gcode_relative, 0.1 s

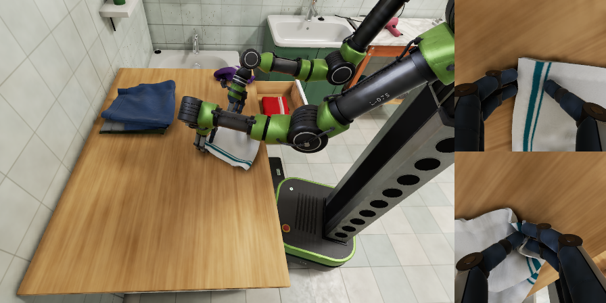R 540 -44 871, 0 0 -100, -36 -93 0, 0, tips 0 -17 144, 12 -2 145, -12 0 144. L 602 150 860, 0 1 -100, -28 -96 -1, 33, tips 0 25 145, 12 -24 146, -12 -24 147. Base. Camera 380 705 1564, 15 -60 -78, -96 -28 3

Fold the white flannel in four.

T2 G91 G1 X-0.4 Y0.6 Z-1.5 A0.0 B0.0 C0.0 S33.1
